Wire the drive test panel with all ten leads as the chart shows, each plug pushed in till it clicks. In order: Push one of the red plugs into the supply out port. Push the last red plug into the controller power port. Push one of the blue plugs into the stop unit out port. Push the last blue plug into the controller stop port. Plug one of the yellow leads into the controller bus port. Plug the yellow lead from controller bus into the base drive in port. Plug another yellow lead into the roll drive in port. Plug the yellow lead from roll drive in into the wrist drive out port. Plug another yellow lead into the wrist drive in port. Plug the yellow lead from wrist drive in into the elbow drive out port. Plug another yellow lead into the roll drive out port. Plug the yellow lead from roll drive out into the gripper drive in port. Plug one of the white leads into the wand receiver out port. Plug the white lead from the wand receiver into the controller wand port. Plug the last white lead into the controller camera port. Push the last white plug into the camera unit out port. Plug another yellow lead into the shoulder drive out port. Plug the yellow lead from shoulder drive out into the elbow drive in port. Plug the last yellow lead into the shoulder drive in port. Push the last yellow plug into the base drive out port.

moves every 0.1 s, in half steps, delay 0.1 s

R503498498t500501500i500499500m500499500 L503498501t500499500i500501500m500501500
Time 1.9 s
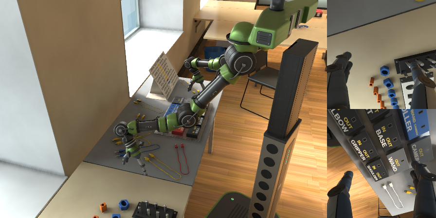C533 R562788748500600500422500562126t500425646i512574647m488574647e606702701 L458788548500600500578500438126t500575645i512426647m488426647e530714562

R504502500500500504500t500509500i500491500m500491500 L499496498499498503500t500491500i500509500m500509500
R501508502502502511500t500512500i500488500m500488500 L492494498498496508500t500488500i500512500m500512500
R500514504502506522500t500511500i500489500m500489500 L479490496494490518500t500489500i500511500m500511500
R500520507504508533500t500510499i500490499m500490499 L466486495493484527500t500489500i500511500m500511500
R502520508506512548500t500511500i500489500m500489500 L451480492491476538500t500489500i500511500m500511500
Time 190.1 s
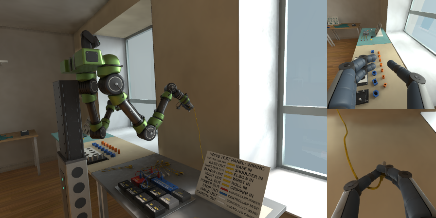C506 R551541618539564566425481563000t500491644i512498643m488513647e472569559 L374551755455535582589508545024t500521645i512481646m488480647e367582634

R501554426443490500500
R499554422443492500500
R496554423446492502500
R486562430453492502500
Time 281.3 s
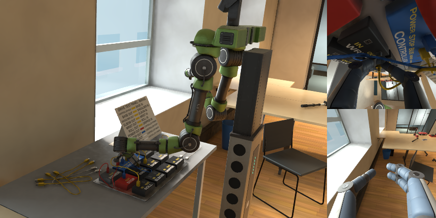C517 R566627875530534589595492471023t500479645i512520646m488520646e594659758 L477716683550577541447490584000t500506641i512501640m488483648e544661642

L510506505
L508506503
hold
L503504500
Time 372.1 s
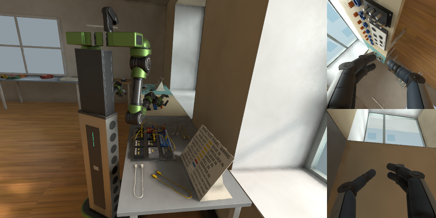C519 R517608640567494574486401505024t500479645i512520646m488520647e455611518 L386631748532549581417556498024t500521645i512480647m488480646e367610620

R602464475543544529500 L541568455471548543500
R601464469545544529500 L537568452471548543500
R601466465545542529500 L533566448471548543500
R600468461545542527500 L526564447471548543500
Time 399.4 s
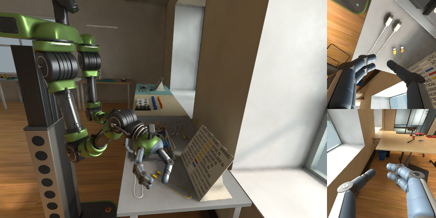C519 R499581339526535410405491469024t500479645i512520646m488520647e409613419 L462646474523594474586494551024t500521645i512480646m488480647e376615541

L504528518540540538500
L504528516542540536500
L504530518542540534500
L504530516544540531500
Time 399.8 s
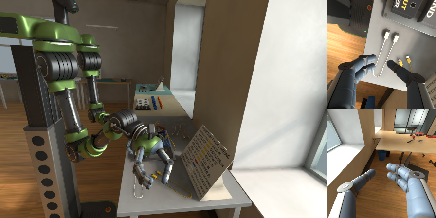C519 R499581339526535410405491469024t500479645i512520646m488520647e409613419 L463651477499600493595503531024t500521645i512480646m488480647e384615533

L502532516545538529500
L502532514547538525500
L501532512549538523500
L501532512549538521500
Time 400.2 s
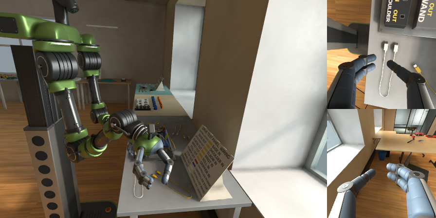C519 R499581339526535410405491469024t500479645i512520646m488520647e409613419 L463657480484597520598513513024t500521645i512480646m488480647e392613526

L499534512550538519500
L499534512552538516500
L497538510550536513500
L497540510547534511500
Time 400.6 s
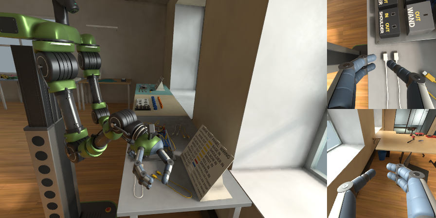C519 R499581339526535410405491469024t500479645i512520646m488520647e409613419 L464662482482585549597523498024t500521645i512480646m488480647e397611519

L497544510541528508500
L497546508533524504500
L497542506522516502500
L496534504
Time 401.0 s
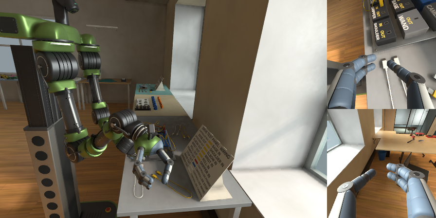C519 R499581339526535410405491469024t500479645i512520646m488520647e409613419 L464668484487571569595528488024t500521645i512480646m488480647e399609513

L496522502
hold
L498504502
hold
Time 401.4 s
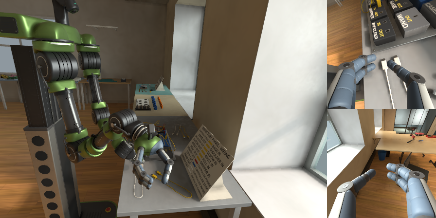C519 R499581339526535410405491469024t500479645i512520646m488520647e409613419 L463672484489568572595529487024t500521645i512480646m488480647e400608511

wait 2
L498508502500502500500
L496520504
L496536504502502502500
L495548507
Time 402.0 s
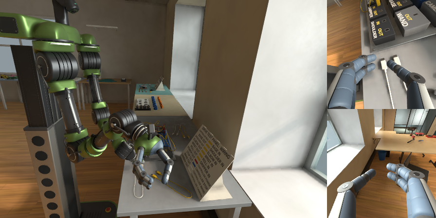C519 R499581339526535410405491469024t500479645i512520646m488520647e409613419 L464674484490568572595529486024t500521645i512480646m488480647e400608511

L496552504
L496550504500502500500t500498500i500503500m500503500
L498538502t500497499i500502499m500503499
L498526502t500498500i500502500m500503500
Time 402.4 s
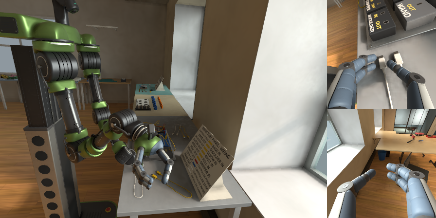C519 R499581339526535410405491469024t500479645i512520646m488520647e409613419 L463682485489567573594530486022t500520645i512481646m488481646e402607509

L498516502m500501500
L496510502t500494498i500504499m500504499
Lt500501500i500499500m500500501
Lt500496499i500504499m500504499
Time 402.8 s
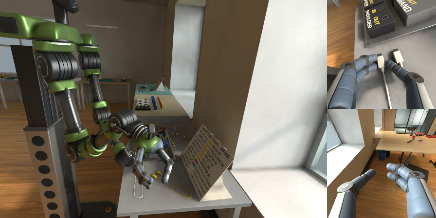C519 R499581339526535410405491469024t500479645i512520646m488520647e409613419 L463685485490568573594530486015t500516644i512484646m488484646e403606508

L498500502t500492497i500507498m500508497
Li500507498m500507497
Lt500492497i500506498m500507497
Lt500496499i500502500m500506498
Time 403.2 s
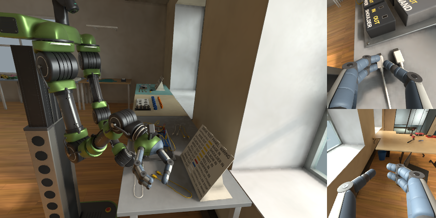C519 R499581339526535410405491469024t500479645i512520646m488520647e409613419 L463685485490568573594530486008t500512643i512489644m488485645e403606508

Li500501500m500508498
Lt500496499i500501500
Lt500495499i500502500m500509498
Lt500494498m500509497
Li500502500m500510497
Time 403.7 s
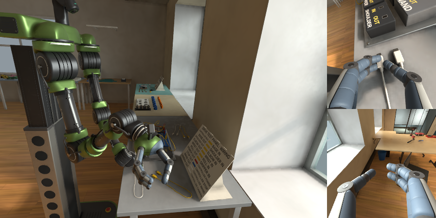C519 R499581339526535410405491469024t500479645i512520646m488520647e409613419 L463685485490568573594530486006t500512643i512492644m488486646e403606508

Lt500493497i500502499m500511496
L498494502t500487494i500507497m500516494
L498486502t500482491i500510495m500520491
L498470502t500482491i500509496m500521491
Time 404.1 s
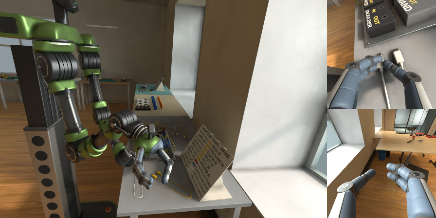C519 R499581339526535410405491469024t500479645i512520646m488520647e409613419 L463685485490568573594530486002t500510643i512496642m488485646e403606508

L500452500498500500500i500507497m500523489
L504430498494500499500t500484492m500525489
L513412494486500498500t500483492i500505498m500526488
L523398491475500497500
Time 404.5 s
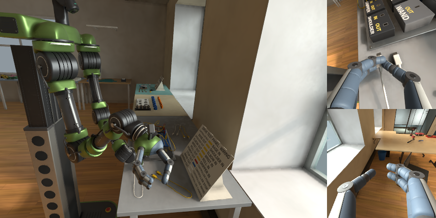C519 R499581339526535410405491469024t500479645i512520646m488520647e409613419 L464677484490569572594529485000t500508642i512500641m488484647e401607511

L534388484465500496500t500482491i500506497m500527487
L544384481457500495500m500528487
L550382478451498493500
L554384478449500492500
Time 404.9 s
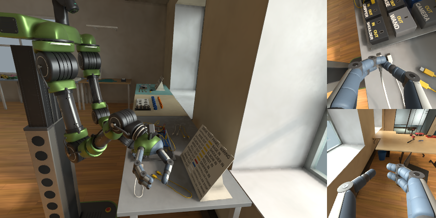C519 R499581339526535410405491469024t500479645i512520646m488520647e409613419 L470661481492582557595524480000t500508642i512501641m488484647e399610516

L556384476447500492500
L556384476447500492500
L557380474445500492500
L558380476445500492500
